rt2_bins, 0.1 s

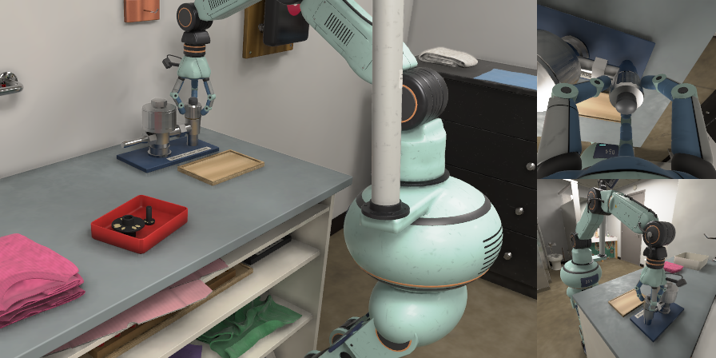R 611 -4 122, -1 1 -100, -31 -95 0, 49, tips 0 -33 146, 28 16 146, -28 15 146. Base. Camera -522 1157 607, 55 -74 -39, -79 -61 7

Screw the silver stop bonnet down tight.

0 128 128 128 128 128 170 165 128 128 128 128 128 128 128 128 128 128 128 128
